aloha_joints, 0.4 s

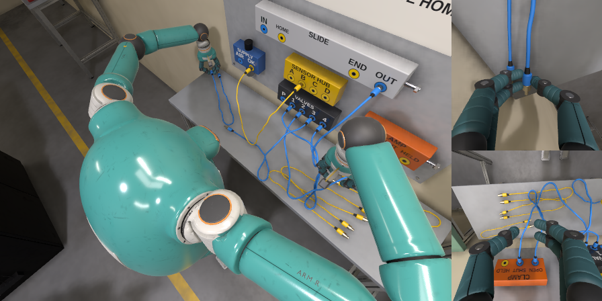R joints 95 105 -71 133 105 -84 -40, 337 -333 1054, 12 -1 -99, 0 100 -1, 24, tips 0 -21 145, 12 20 146, -12 20 146. L joints 65 68 -66 68 84 -70 -16, 538 464 812, 7 5 -100, -86 51 -4, 10, tips 0 14 144, 12 -13 146, -12 -12 146. Torso joints 474. Base. Camera 11 -368 1675, 26 44 -86, 72 -68 -13
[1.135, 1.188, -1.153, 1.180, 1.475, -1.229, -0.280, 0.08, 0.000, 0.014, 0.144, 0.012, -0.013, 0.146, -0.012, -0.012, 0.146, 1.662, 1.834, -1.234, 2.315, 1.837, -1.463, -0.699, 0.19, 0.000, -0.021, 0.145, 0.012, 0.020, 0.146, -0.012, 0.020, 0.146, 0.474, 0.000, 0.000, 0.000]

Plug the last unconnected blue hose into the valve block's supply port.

[1.143, 1.222, -1.145, 1.252, 1.474, -1.252, -0.254, 0.00, 0.000, -0.008, 0.133, 0.012, 0.004, 0.138, -0.012, 0.005, 0.138, 1.661, 1.835, -1.234, 2.315, 1.836, -1.462, -0.700, 0.19, 0.000, -0.021, 0.145, 0.012, 0.020, 0.146, -0.012, 0.020, 0.146, 0.474, 0.000, 0.000, 0.000]
